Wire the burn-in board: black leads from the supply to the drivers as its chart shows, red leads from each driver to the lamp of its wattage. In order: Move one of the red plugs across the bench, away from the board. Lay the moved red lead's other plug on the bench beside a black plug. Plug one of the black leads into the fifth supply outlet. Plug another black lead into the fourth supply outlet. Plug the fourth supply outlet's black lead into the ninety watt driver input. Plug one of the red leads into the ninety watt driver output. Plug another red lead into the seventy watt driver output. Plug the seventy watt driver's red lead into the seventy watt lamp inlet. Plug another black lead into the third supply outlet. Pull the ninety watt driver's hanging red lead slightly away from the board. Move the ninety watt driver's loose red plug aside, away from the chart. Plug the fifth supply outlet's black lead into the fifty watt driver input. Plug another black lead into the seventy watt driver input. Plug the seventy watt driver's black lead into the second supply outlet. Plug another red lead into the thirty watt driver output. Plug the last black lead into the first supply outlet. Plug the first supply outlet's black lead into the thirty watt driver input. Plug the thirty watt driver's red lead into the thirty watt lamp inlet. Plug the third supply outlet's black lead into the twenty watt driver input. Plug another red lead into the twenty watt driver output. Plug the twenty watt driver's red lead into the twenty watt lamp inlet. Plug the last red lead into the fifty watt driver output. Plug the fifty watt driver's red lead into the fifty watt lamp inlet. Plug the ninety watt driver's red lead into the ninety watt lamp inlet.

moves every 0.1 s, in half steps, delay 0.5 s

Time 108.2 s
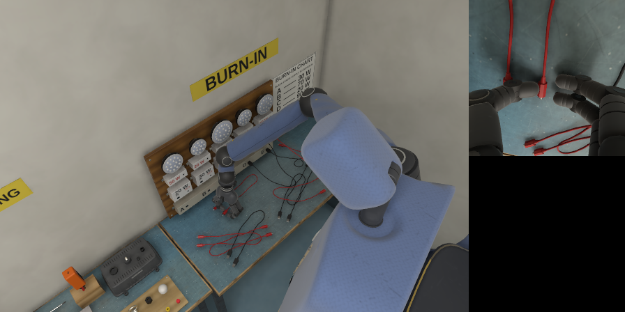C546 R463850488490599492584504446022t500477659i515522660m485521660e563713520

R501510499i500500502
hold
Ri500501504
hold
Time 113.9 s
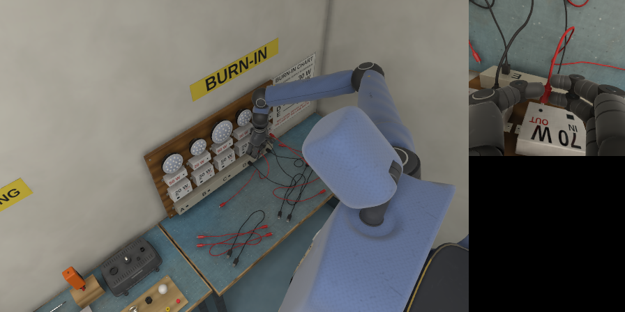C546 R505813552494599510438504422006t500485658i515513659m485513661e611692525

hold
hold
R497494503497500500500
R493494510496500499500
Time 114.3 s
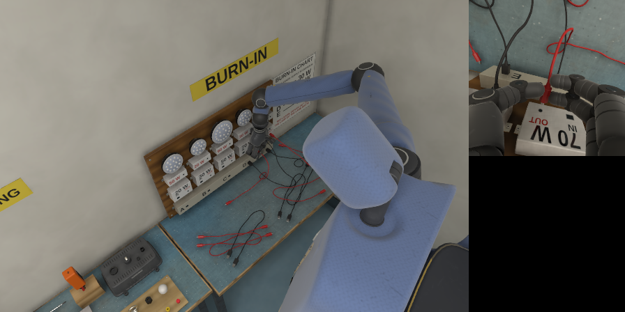C546 R505814551494599510438504422006t500485658i515513659m485513661e611692525

R490494510496500499500
R490496507499500499500
R493498507
R494500506
R496498504
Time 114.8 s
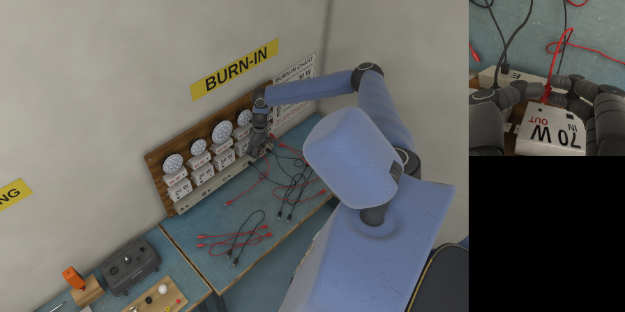C546 R504813553494599509438503422006t500485658i515513659m485513661e610692525

R496498501
R494496503i500494497
Rt500510495i500493496m500489494
R496496501t500511494i500492496
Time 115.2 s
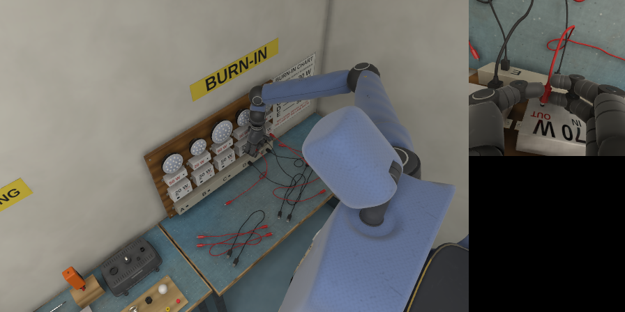C546 R503814555494600508438503422006t500485658i515513659m485513661e607693525

Ri500491496m500488494
Rt500511494
hold
Rt500512493i500490495m500487493
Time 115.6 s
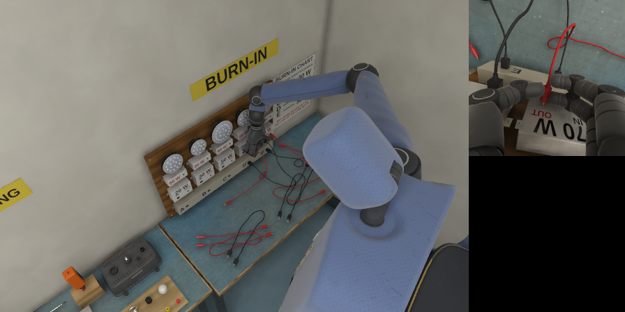C546 R502814555494600508438503422006t500485658i515513659m485513661e606693525

R494496503503500503500t500513492m500486492
R492496506504500504500i500489494
R490496507506500506500t500514492
R489496509
R487496510503500503500
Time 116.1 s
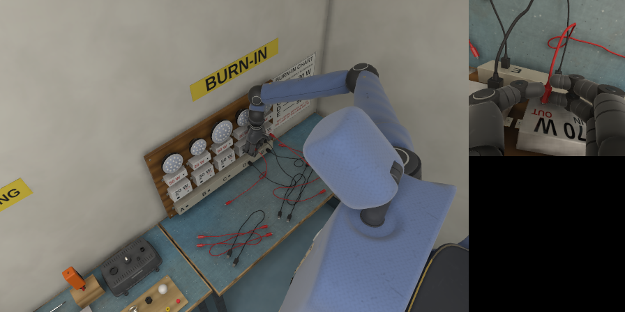C546 R502814556494600508438503422005t500485658i515513660m485513661e606693525

R486496512
R489496509
R490496507
R494496503
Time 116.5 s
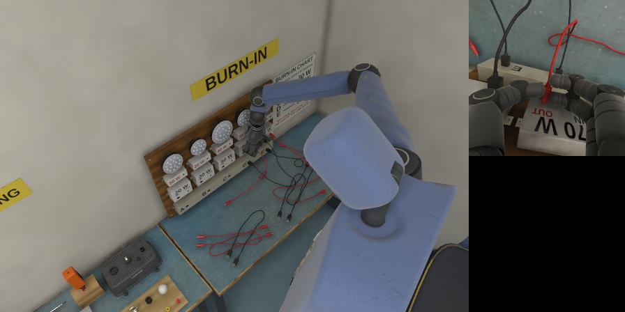C546 R502814556492599511438503422005t500486658i515513659m485513661e608693525

R499496499
R500496497
R500496497
hold
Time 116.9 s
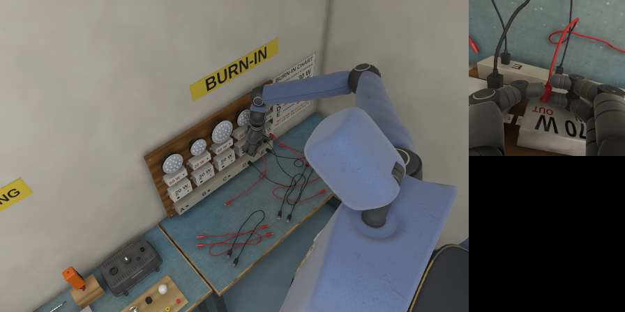C546 R501814557491599511438503422005t500486658i515513659m485513661e608693525

R499496496
hold
hold
R500496497t500512493i500491495m500488493
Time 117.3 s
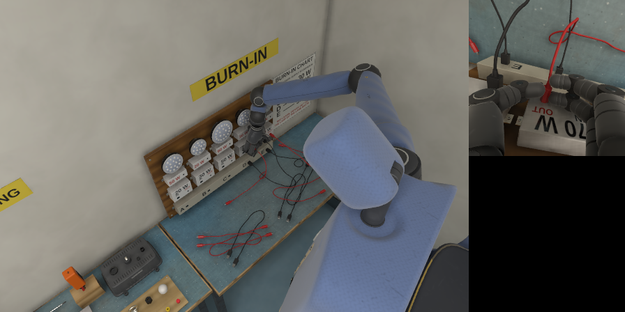C546 R501814557491599511438503422005t500486658i515513659m485513661e608693525

Rt500504497i500498498m500496496
Rt500495499i500506500m500505498
Rt500492500i500509501m500508499
Rt500491501i500509501m500509500
Ri500506501m500506501
Rt500498500i500502500m500502500
hold
R503494494t500501500i500499500
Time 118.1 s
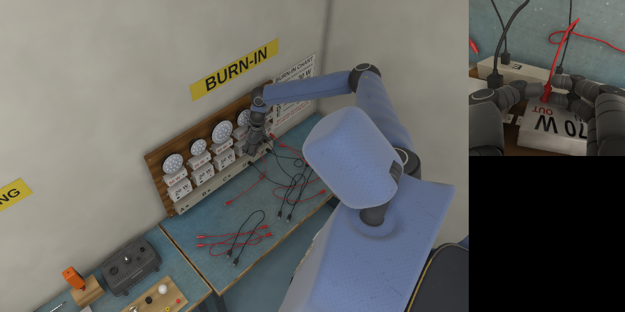C546 R501814557491599511438503422016t500480658i515519660m485518659e608693525

R508490489
R517482477e514488500
R528472466
R532466453500498500500
R529464442500492500500
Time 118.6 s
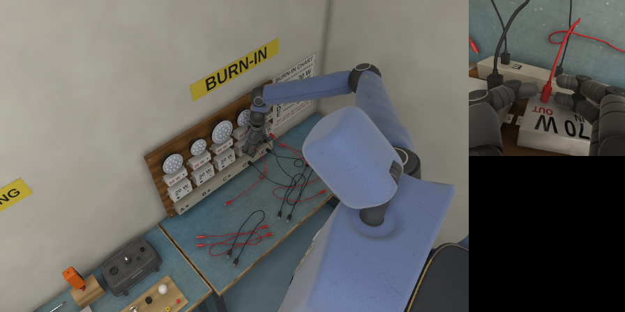C546 R501814557491599511438503422023t500476658i515522660m485522660e609693525

R513468426500482500500
R497472411499470499500
R483480400499458499500
R473486399499452499500
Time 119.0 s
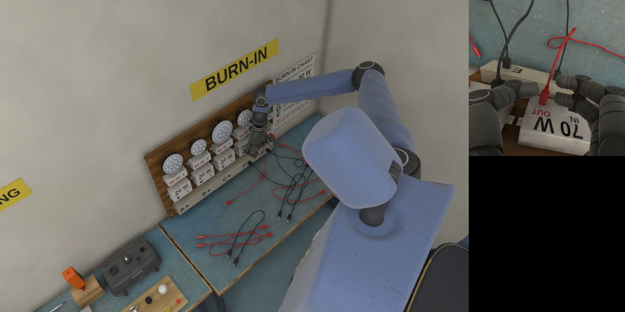C546 R505810552491599512438504422022t500477658i515522660m485522660e615690524

R463494406499450499500e472502506
R453500413499448499500
R444510423499446499500
R437522436499446499500
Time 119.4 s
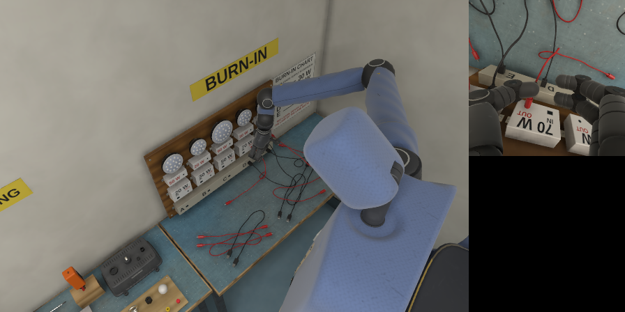C546 R507804536489599510451504413022t500477658i515522660m485522660e619689524

R428530450499444499500
R423538459499444499500
R420546467500444500500e415526501
R422552474500446500500e415526499
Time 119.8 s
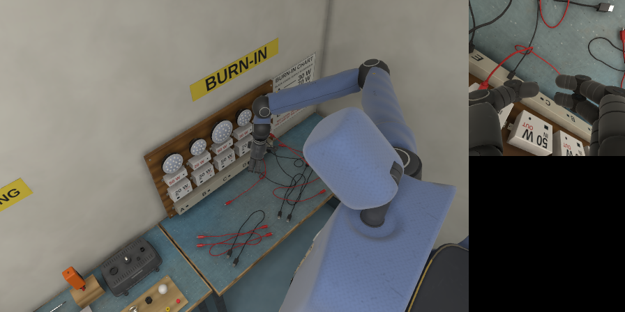C546 R499804517487599506486504401022t500477658i515522660m485522660e610690525

R430560480501450501500e422530494
R443570481501454501500
R457574487501458501500
R473576491501464501500
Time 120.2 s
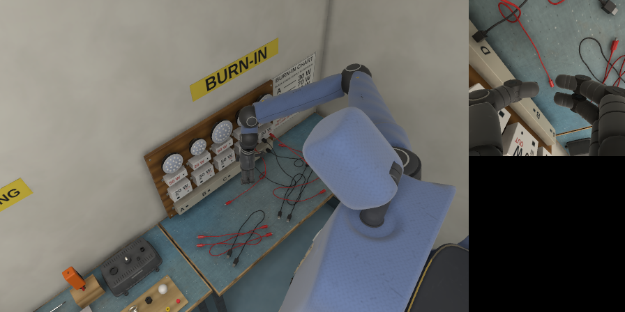C546 R483812508487599500526503404022t500477658i515522660m485522660e593696526

R486572495501474501500
R494560497501482501500
R500544497501490501500
R500528497501494501500
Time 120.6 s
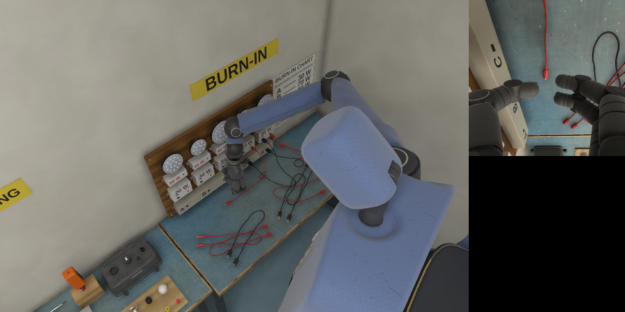C546 R469826504488599495559503419022t500477658i515522660m485522660e577702525

R501512499
hold
R500498497
hold
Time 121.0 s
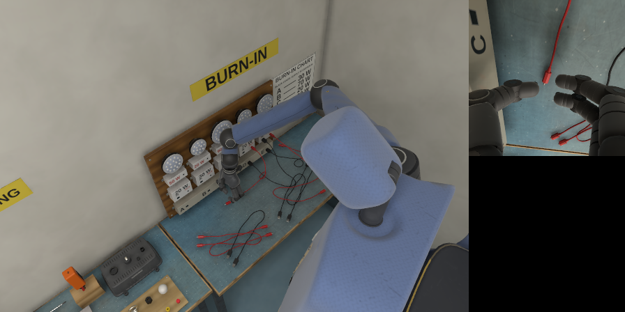C546 R466840503489599493572503431022t500477658i515522660m485522660e572709523

hold
R500516500500508500500
R501534501501512499500e487518493
R501540499501510499500e484518493
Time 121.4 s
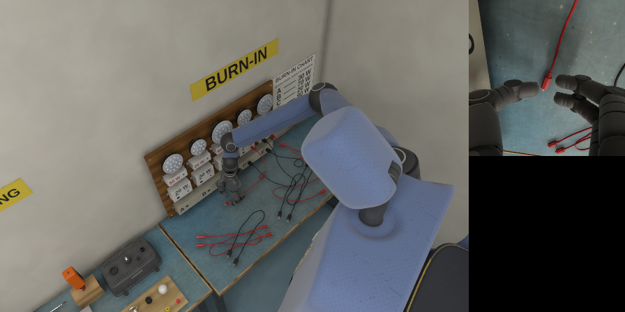C546 R466843503489599494573504432022t500477658i515522660m485522660e572710523

R499532499e490520493
R500524497e494518494
R503516497
R501510499
R501508499
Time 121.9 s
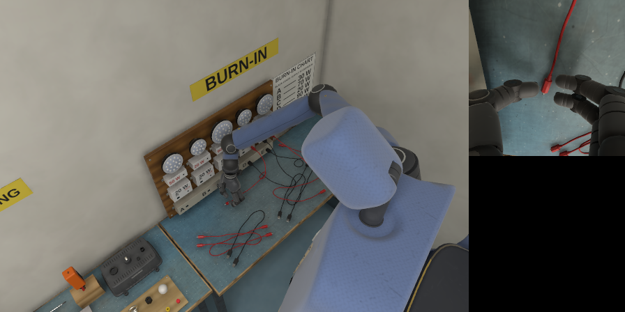C546 R466849504489599494569503428022t500477658i515522660m485522660e570712522

Ri500502503
Ri500502504
Rt500503500i500499503m500496500
R501508499t500504500i500492503m500495500
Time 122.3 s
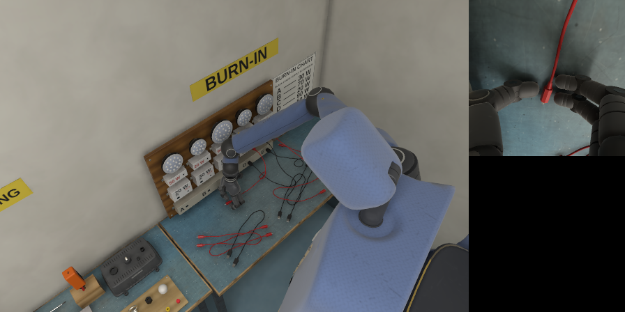C546 R466852504489599495569503428022t500477658i515520657m485522660e569714521

Rt500504500
Rt500504500i500496502m500495500
Ri500498502m500495500
Rt500503500i500498502
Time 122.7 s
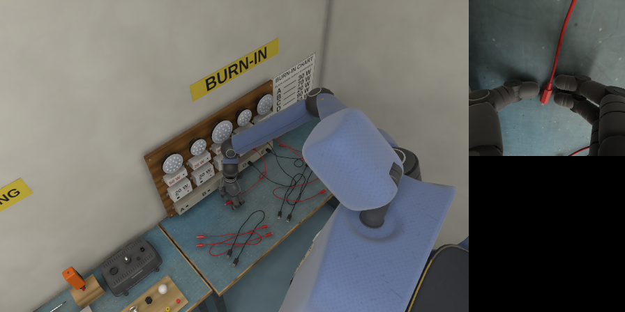C546 R466852504490599495569503428021t500477658i515521657m485522660e569714521

Rt500498501i500498503m500501500
Rm500501500
Rt500499501i500503503m500499500
Rt500502500i500502502m500497499
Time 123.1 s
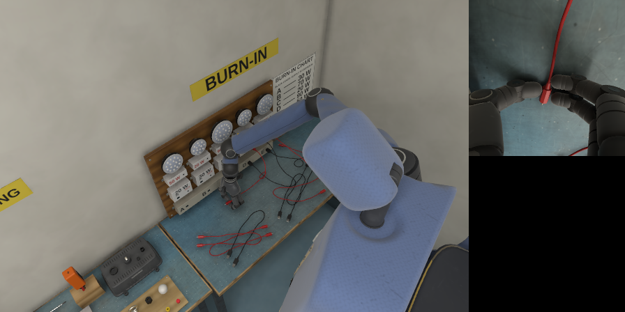C546 R466852504490599495569503427011t500482658i515515657m485516660e568714521

Rt500504498i500501501m500496498
Rt500504498i500499501m500495498
hold
hold
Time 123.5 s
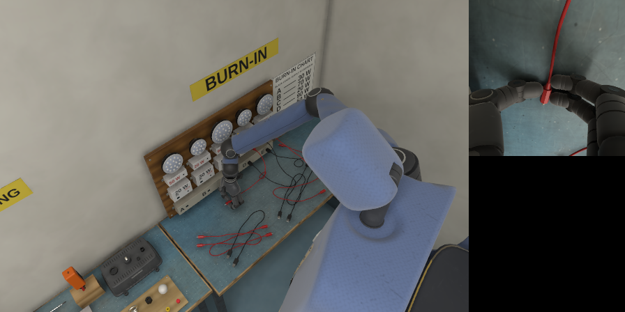C546 R466852504490599495569503427010t500482658i515514657m485515660e569714521

R501504499t500504498
R501500499t500508496i500495500m500493496
R503494497t500510495i500494499m500491495
R504486496i500493499
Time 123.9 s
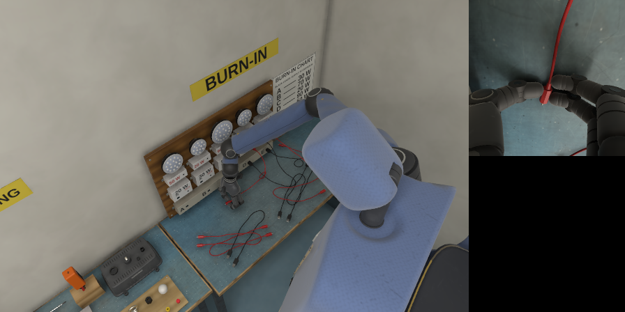C546 R466853504490599495569503428008t500484657i515515656m485514659e569714521

R504464493499502501500t500509495m500490495
R504438487500504500500t500506497i500496499m500492497
R507412481500508500500t500507497i500495499
R510394479500514500500t500508496i500494498m500491496
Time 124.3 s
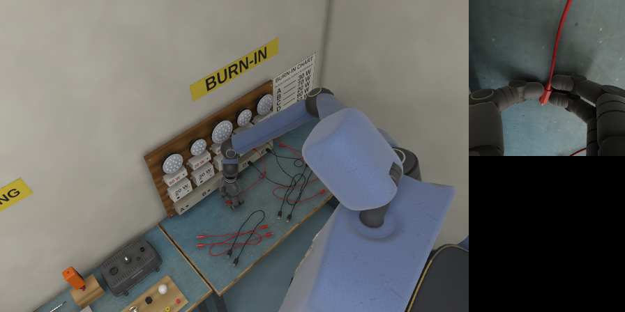C546 R466852504490599495569503428007t500485657i515514657m485514659e569714521

R511380480500518500500t500510495i500493497m500490495e527448515
R512374479500522500500i500492497m500489495e523446514
R517368480499526499500t500511495e526442514
R522372483499528499500t500511494e533446512
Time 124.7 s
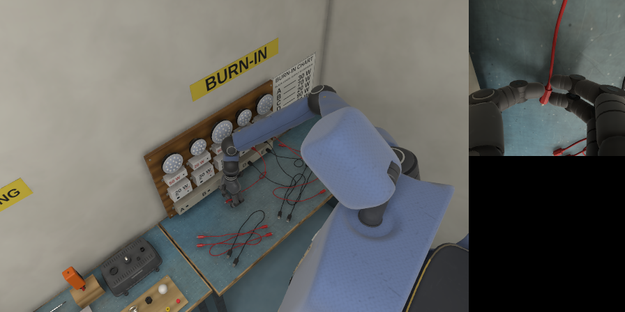C546 R467844502489599495567504426006t500485657i515514658m485513660e573709523

R530370490499530499500i500492496m500489494e537444511
R537376497500532497500
R547382506500532497500
R555392515499532499500
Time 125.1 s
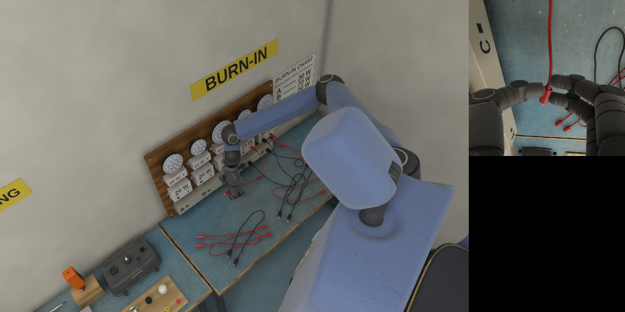C546 R470817498487599497554504416005t500485658i515513659m485513660e580698526

R568408524497532497500
R577422535499532499500
R587440548500534497500e595468491
R594454558500536497500e603472485
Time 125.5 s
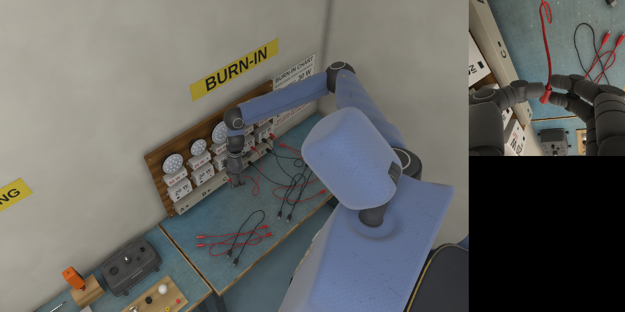C546 R477791498487599500534505406005t500486658i515513659m485513661e589687528

R599468562499536499500e609478480
R602476565499536499500t500510495i500493497m500489495
R602482568500536497500t500508496i500495498m500491496
R602486570501536499500t500509495i500494497m500490495
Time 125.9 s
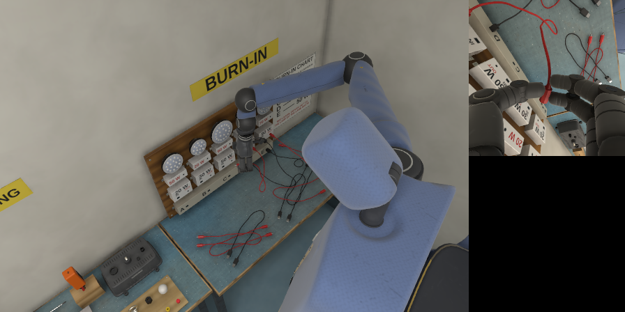C546 R491777504487599502515504401005t500486658i515513659m485513661e607679527

R603498572501534499500t500509495
R602504573501532499500i500494497m500491495
R596512573500532500500
R586520575500530500500
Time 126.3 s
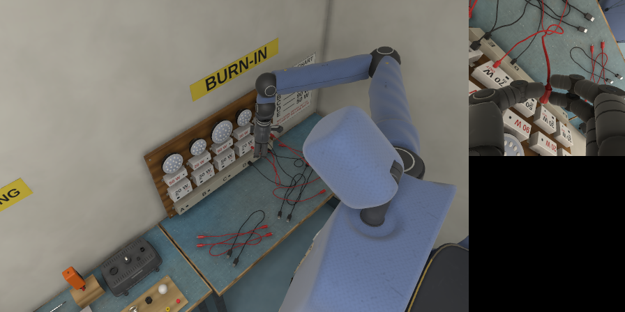C546 R514770519489599505486503401005t500485658i515513659m485513661e629676522

R566524581501526499500
R541526587501522499500i500493497m500490495
R510526590501520499500t500510494i500492496m500489494
R483524589503518500500t500512494i500491496m500488494e455506523
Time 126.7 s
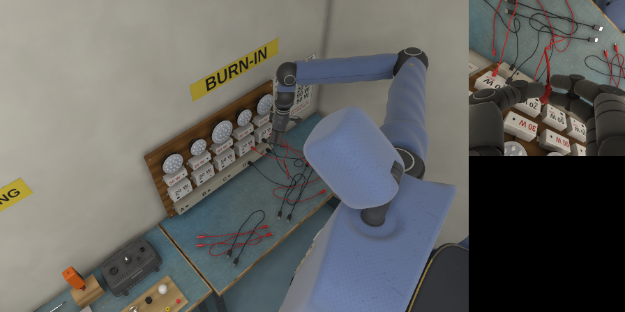C546 R532771533490599507465504406005t500485658i515513659m485513661e648675514

R460520581503516500500e438508529
R449514570503512500500e431508531
R450512555503508500500t500512493
R458506540
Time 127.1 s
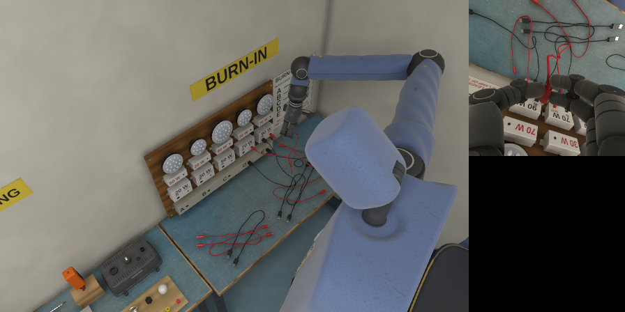C546 R544777553492599508447503415005t500485658i515513659m485513661e651675513

R474504525503502500500
R483500514t500509495i500494497m500490495
R492498506t500508495
hold
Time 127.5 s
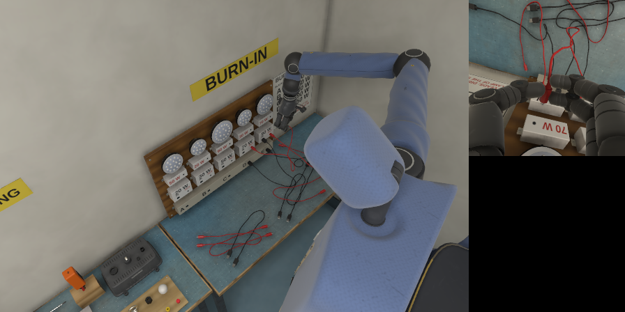C546 R536782569493599509440503420005t500486658i515513660m485513661e639677518

hold
hold
R496494501503498500500
R490494507504496501500
